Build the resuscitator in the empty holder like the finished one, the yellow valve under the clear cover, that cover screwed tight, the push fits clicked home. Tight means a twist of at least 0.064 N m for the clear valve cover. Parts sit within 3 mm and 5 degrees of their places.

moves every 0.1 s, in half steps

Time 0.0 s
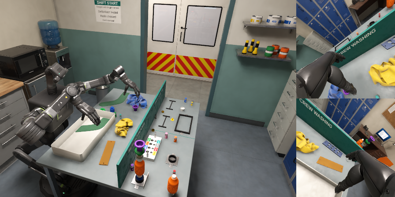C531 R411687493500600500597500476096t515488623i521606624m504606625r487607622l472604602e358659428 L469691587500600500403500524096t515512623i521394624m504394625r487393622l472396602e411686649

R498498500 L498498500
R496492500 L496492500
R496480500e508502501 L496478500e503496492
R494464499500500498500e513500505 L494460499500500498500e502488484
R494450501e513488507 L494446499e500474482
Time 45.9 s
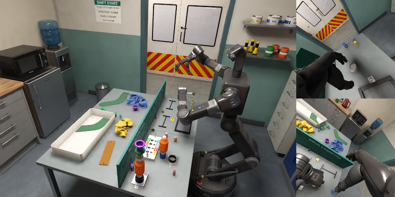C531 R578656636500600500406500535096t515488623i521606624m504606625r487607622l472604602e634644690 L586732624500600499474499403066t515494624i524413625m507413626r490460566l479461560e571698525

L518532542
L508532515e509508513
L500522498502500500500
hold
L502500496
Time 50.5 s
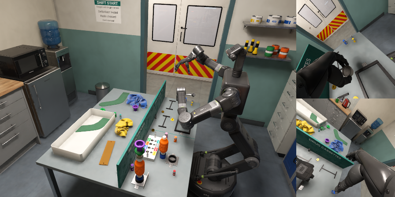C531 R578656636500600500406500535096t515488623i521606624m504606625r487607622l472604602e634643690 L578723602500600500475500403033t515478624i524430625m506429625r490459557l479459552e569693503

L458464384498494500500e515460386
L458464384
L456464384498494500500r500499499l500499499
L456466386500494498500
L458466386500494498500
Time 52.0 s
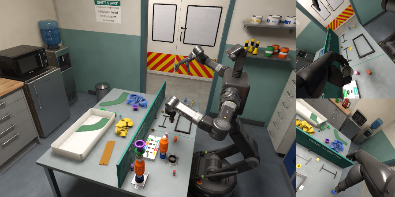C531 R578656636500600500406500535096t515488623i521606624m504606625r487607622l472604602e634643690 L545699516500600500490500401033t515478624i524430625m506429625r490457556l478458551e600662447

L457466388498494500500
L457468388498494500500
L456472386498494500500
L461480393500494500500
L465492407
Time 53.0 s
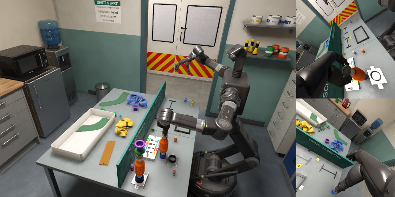C531 R578656636500600500406500535096t515488623i521606624m504606625r487607622l472604602e634644690 L531696478500600500496500400033t515478624i524430625m506429625r490457556l478458551e601661447

hold
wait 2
L502498504
L503496508
Lt500487498m500506499r500499500
hold
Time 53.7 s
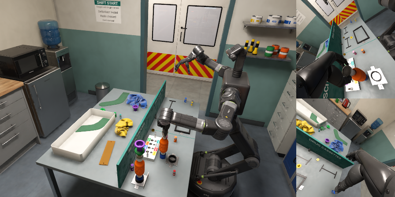C531 R578656636500600500406500535096t515488623i521606624m504606625r487607622l472604602e634644690 L531696479500600500496500400033t515478624i524430625m506429625r490457556l478458551e601661447

hold
hold
hold
L502502502
L506506503
L506508503
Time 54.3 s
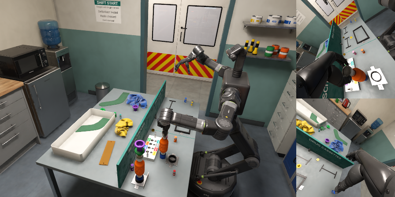C531 R578656636500600500406500535096t515488623i521606624m504606625r487607622l472604602e634644690 L532697479500600500496500400033t514478625i524430625m506429625r490457556l478458551e601661447

L504508502
L502508500
L502508500
L502508502
L502508502
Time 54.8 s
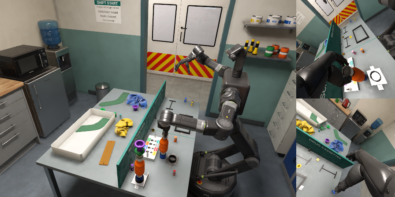C531 R578656636500600500406500535096t515488623i521606624m504606625r487607622l472604602e634644690 L532699479500600500496500400033t514478625i524430625m506429625r490457556l478458551e602660446

L502508502
L502508502
L502508502
L502510502
L500506502
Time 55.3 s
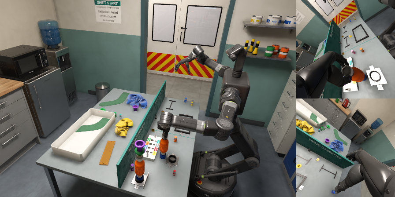C531 R578656636500600500406500535096t515488623i521606624m504606625r487607622l472604602e634644690 L532702479500600500496500400033t514478625i524430625m506429625r490457556l478458551e602660446

hold
hold
L502498502
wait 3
Lt501492498i499504499m500504499
L502496502t500499500i500501500m500501500
Lt500501500i500499500m500499500
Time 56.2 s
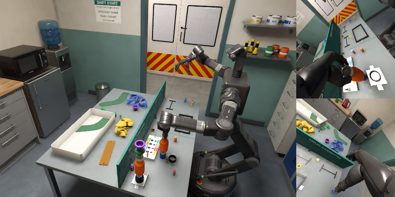C531 R578656636500600500406500535096t515488623i521606624m504606625r487607622l472604602e634644690 L532702479500600500496500400034t514479625i524430625m506429626r490457556l478458551e602661446

Lt500501500i500498500m500498500
Lt500501500i500497500m500497500
Lt500502500i500497500m500497500
Lt500502500
Lt500502500
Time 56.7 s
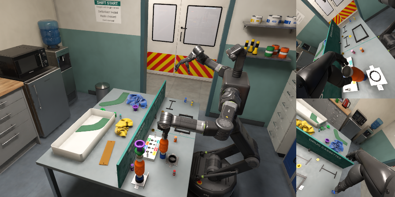C531 R578656636500600500406500535096t515488623i521606624m504606625r487607622l472604602e634644690 L532702479500600500496500400040t514481625i524426626m506425626r490457556l478458551e602661446

L502496502r500502503l501502502
L502492502t501500500r500501503l500501502
L502484502m500501500r500502507l500501504
L502470502r500500504l500501503
L502464502t500499500r500501503l501503504
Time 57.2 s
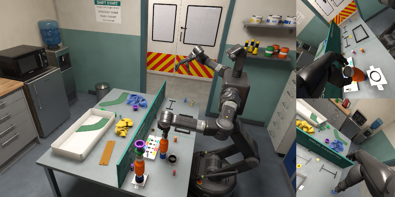C531 R578656636500600500406500535096t515488623i521606624m504606625r487607622l472604602e634644690 L532700479500600500496500400041t515482625i524426626m506426626r490459562l478459555e602660446

Lr500500502l501502503
L502490500l501501504
Lr500500502
Lr500500502
Lt500497500i500502500m500502500r500501502
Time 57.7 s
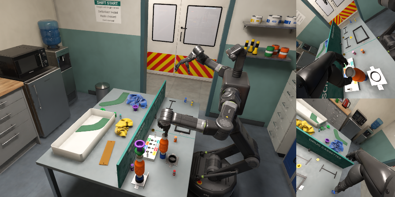C531 R578656636500600500406500535096t515488623i521606624m504606625r487607622l472604602e634644690 L532697479500600500496500400040t515481625i524426626m506426626r490459565l479461559e602660446

Lt500494500i500506500m500506500
hold
Lt500494500i500506500m500506500
Lt500495500i500506500m500506500
Lt500495500i500506500m500506500
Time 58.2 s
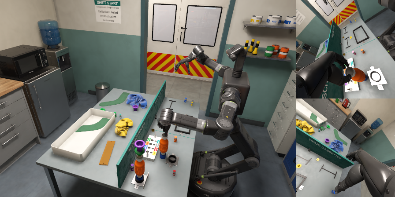C531 R578656636500600500406500535096t515488623i521606624m504606625r487607622l472604602e634644690 L532697479500600500496500400023t515473625i524435626m506435626r490460566l479461559e602660446

Lt500495500i500506500m500506500
Lt500495500i500506500m500506500
Lt500494500i500506500m500506500
Lt500494500i500506500m500506500
Lt500494500i500506500m500506500
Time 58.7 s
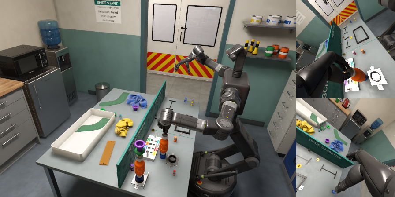C531 R578656636500600500406500535096t515488623i521606624m504606625r487607622l472604602e634644690 L532697479500600500496500400006t515465625i524443626m506444626r490460566l479461559e602660446

Lt500494500i500506500m500506500
Lt500494499i500505499m500505499
L500502502m500501499
L500510500t500494498i499504498m500503498
L500512498t501491497i498505499m500505498r500500497l500499498
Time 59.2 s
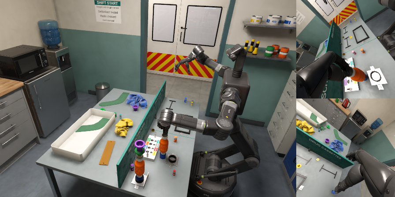C531 R578656636500600500406500535096t515488623i521606624m504606625r487607622l472604602e634644690 L532698479500600500496500400000t515459624i524449625m506449625r490460566l479461559e602660446

L502510498t501489496i498506498m499506497l501500497
L502510500t500497499i499502499m500502499r500500497l501500497
L502512502i500502499m500501500r500500497l500500498
L502514504l500500498
L502514502r500499498l500499498
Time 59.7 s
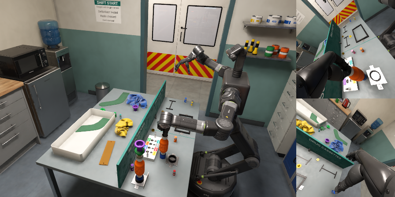C531 R578656636500600500406500535096t515488623i521606624m504606625r487607622l472604602e634644690 L532701479500600500496500400000t515459624i524450625m506450625r490460561l479461555e602661446

L502516502t500496499m500502499
L502522500t501490497i498505499m499504498
L500524500500500498500t502486495i498506498m499506497r499499498l500499499
Lr500499497l500499498
hold
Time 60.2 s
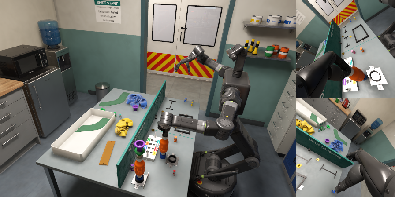C531 R579656636500600500406500535096t515488623i521606624m504606625r487607622l472604602e634643690 L532702479499600500496500400000t515458624i523450625m506451624r490458559l479459553e602661446

Lr500499498l500499498
hold
L500524500
L500530500r499499498l500500499
L500536500
hold
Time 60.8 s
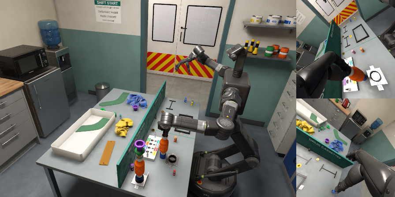C531 R579656636500600500406500535096t515488623i521606624m504606625r487607622l472604602e634643690 L532702479499600501496501400000t515458624i523450625m506451624r490457556l478458551e602661446

hold
hold
L498514500t502488496i499505498m500504498r500500501
L498494500t501497498i500497499m500497499r500501503l501501502
L498480500t500510500i501488500m500487500r500501504l500501504
L500466502t500516501i500483501m500483501r500502508l501502507e496492500
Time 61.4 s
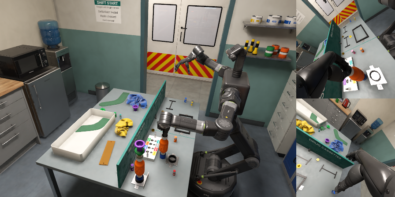C531 R578656635500600500406500535096t515488623i521606624m504606625r487607622l472604602e634644690 L531700479500600500496500400001t515461623i524444625m506444624r490458559l478459554e602661446

L505458514i500486500r500501504l501502506e498490500
L509460531500502500500l501501504e496494502
L516474561500508500500i500497500m500497500r500500502
L519490589500512500500l500500501
L523506610500514500500
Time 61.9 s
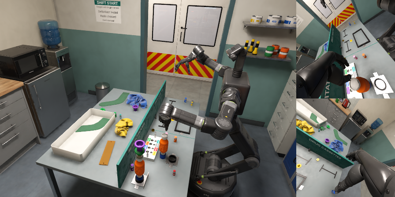C531 R578656636500600500406500535096t515488623i521606624m504606625r487607622l472604602e634643690 L534694492500600500491500400026t515473625i524433626m506433625r490459564l478461559e600660447

L526518620500516500500r500500502
L528530624500516500500
L528536624500516500500
L528542620500516500500e461532532
L528546620502516500500
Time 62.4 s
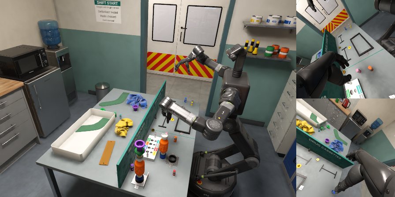C531 R578656636500600500406500535096t515488623i521606624m504606625r487607622l472604602e634643690 L541703521500600499477499403026t515473625i524433626m506432625r490459566l478461559e592667453

L528548616502516500500
L528548618502516500500
L526548618500514502500
L526548618500514502500
L528548618500516500500
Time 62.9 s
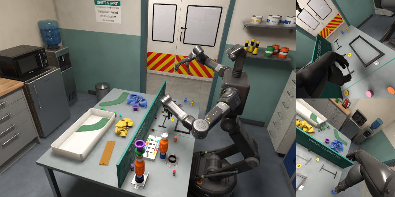C531 R578656636500600500406500535096t515488623i521606624m504606625r487607622l472604602e634643690 L547716550500600499464499407026t515473625i524433626m506432625r490459566l478461559e581679467

L528548618502516500500e458540579
L528548618502514500500
L528548616500514502500
L528550616500516502500
L527548614500516502500
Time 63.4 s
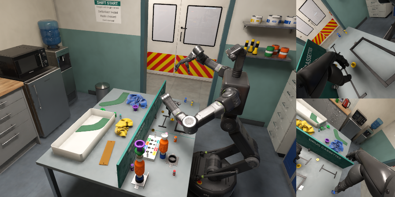C531 R578656636500600500406500535096t515488623i521606624m504606625r487607622l472604602e634643690 L553728579500600499452500412026t515473625i524433626m506432625r490459566l478461559e572689489

L524546600502512500500
L520542578502510500500
L511540545
L506536518
L502522500500500502500
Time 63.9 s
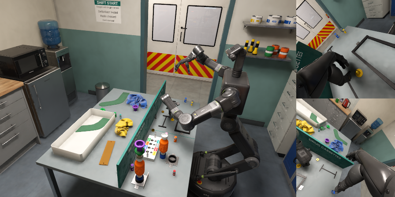C531 R578656636500600500406500535096t515488623i521606624m504606625r487607622l472604602e634643690 L556739593501600500447500415026t515473625i524433626m506432625r490459566l478461559e570695504

hold
hold
hold
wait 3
L502498496
hold
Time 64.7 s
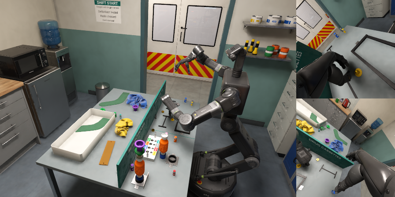C531 R578656636500600500406500535096t515488623i521606624m504606625r487607622l472604602e634643690 L556739593500600500447500415026t515473625i524433626m506432625r490459566l478461559e570695504

hold
hold
L513504487
L524512476
L523530474
L515544484e513512485
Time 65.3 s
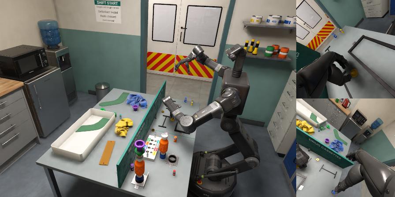C531 R578656636500600500406500535096t515488623i521606624m504606625r487607622l472604602e634643690 L559742589500600500447500415026t515473625i524433626m506432625r490459566l478461559e572697500

L505544493
L502532498
L502516500
hold
hold
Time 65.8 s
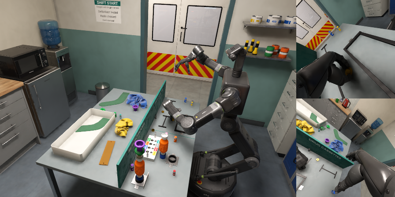C531 R578656636500600500406500535096t515488623i521606624m504606625r487607622l472604602e634643690 L560749589500600500447500415026t515473625i524433626m506432625r490459566l478461559e574699499

L502498498
hold
Lt500494500i500506500m500505500
hold
Lt500494500i500506500m500505500
Lt500494500i500507500m500505500
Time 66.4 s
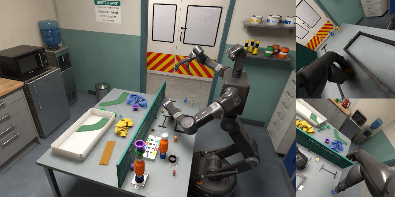C531 R578656636500600500406500535096t515488623i521606624m504606625r487607622l472604602e634643690 L560749589500600500447500415014t515467625i524439626m506437625r490459566l478461559e574699499

Lt500495500i500506500m500505500
Lt500494500i500507500m500505500
Lt500499499i499502499m500505500
Lm500503500
Lt501492498i498506498m500502499r500500499
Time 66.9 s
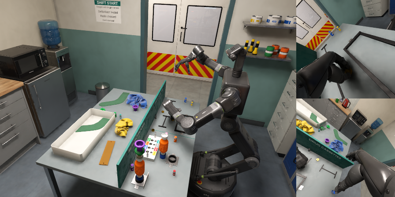C531 R578656636500600500406500535096t515488623i521606624m504606625r487607622l472604602e634643690 L560749589500600500447500415009t515467625i524442626m506443626r490459566l478461559e574699499

Lt501489497r500500497l501499498
L502486500t500491498
L502464500t500493498i500504499r500500497l501500497
L497440488500494500500m500503498r500500497l500500498
L493428469500486500500l500500498
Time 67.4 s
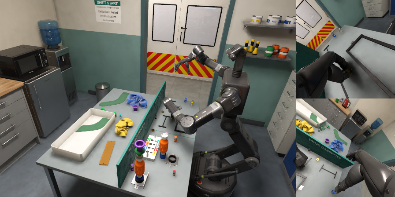C531 R578656636500600500406500535096t515488623i521606624m504606625r487607622l472604602e634643690 L559742587500600500449500414006t515464625i524445626m506441626r490459562l479460556e573697498

L486426443500474500500
L482434421500464500500
L477440408500456500500
L476446404500454500500r500499499
L476448404500454500500t501493498m500504498l500499499
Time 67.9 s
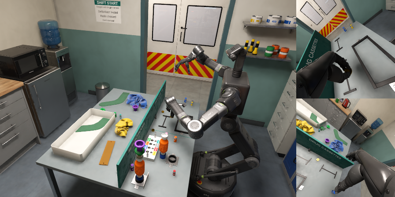C531 R578656636500600500406500535096t515488623i521606624m504606625r487607622l472604602e634643690 L555728569500600500476500403006t515464625i524445626m506441625r490459561l479460555e577688477

L476450404500454500500
L476452404500454498500i499504499r500500499e550440413
L476452404500452500500l501500499
L476454402500452500500
L476454402500454500500
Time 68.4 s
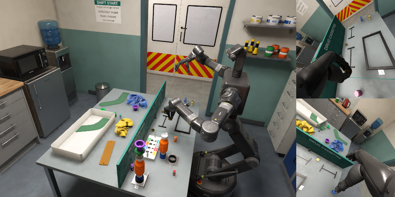C531 R578656636500600500406500535096t515488623i521606624m504606625r487607622l472604602e634644690 L548715543500600500521500402006t515464625i524445626m506442625r490459560l479459554e591674456

L476454404500454500500
L477452406500454500500
L476452404500452500500
L476452402498452500500
L476454404498454500500
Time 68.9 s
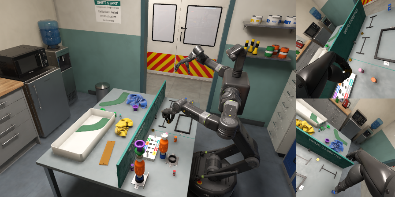C531 R578656636500600500406500535096t515488623i521606624m504606625r487607622l472604602e634643690 L542704518500600500557500418006t515464625i524445626m506442625r490459560l479459554e607656443

L477454406500454500500
L474454402500452500500
L474456404500452500500
L474460404498452500500e543468492
L474464400498452500500
